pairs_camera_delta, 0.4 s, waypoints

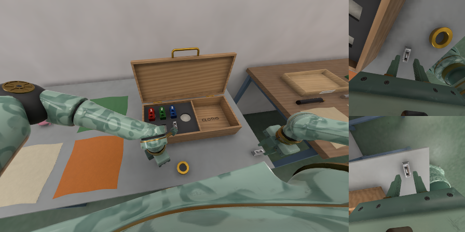R 417 152 539, -1 58 81, 19 80 -57, 33. L -62 183 518, 0 58 82, 51 70 -50, 36. Base. Head -14 54. Camera 594, 0 -58 -81

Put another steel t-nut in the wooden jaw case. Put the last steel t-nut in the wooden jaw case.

R: position x=+1 y=+24 z=+33 rotation rx=-0.1 ry=+0.6 rz=+0.8 | L: position x=+0 y=+22 z=+34 rotation rx=-0.5 ry=+0.3 rz=+0.4 | base forward=+0 left=+0 turn_left=+0.0
